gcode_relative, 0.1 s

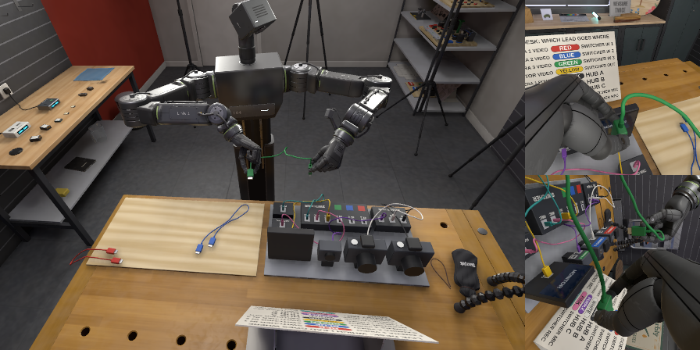R 519 -35 313, 66 -7 -75, 11 99 0, 8, tips 13 23 104, 13 50 105, 5 38 52, -9 35 47, -18 35 43. L 543 154 326, -18 -66 -73, -98 20 5, 7, tips 12 -24 104, 13 -51 106, 6 -38 53, -9 -36 47, -18 -35 43. Base. Camera 1209 -41 925, -73 4 -68, 9 100 -4

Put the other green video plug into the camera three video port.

T1 G91 G1 X0.3 Y1.7 Z-0.1 A0.0 B0.0 C0.0 S0.0
T2 G91 G1 X0.4 Y1.7 Z-0.4 A0.0 B0.0 C0.0 S0.0
M100 (base) 3.8 23.5 0.3
